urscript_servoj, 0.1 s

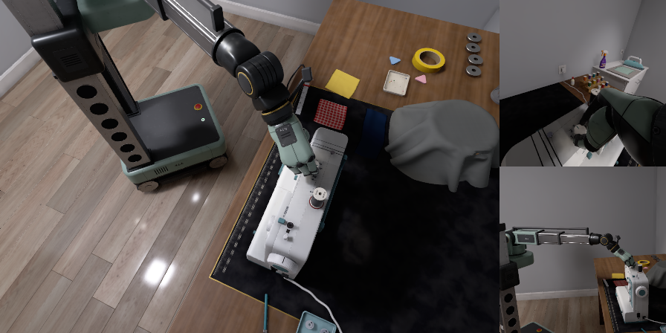R joints 73 92 158 205 -1 -46 40, 344 -869 291, 43 -14 -89, -24 -97 3, 10, tips 16 29 124, 15 64 125, 6 44 72, -10 40 64. Torso joints 678. Camera 105 -1134 899, 15 45 -88, 93 -36 -3
servoj([1.2769, 1.6029, 0.158, 0.205, -0.0139, -0.7971, 0.6964])
rq_move(228)
set_thumb([0.016, 0.029, 0.124])
set_index([0.015, 0.064, 0.125])
set_middle([0.006, 0.044, 0.072])
set_ring([-0.010, 0.040, 0.064])
set_torso([0.678])

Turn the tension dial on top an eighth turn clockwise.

servoj([1.2629, 1.6025, 0.157, 0.204, -0.0927, -0.8013, 0.8070])
rq_move(255)
set_thumb([0.016, 0.039, 0.122])
set_index([0.017, 0.051, 0.122])
set_middle([0.006, 0.044, 0.069])
set_ring([-0.010, 0.040, 0.061])
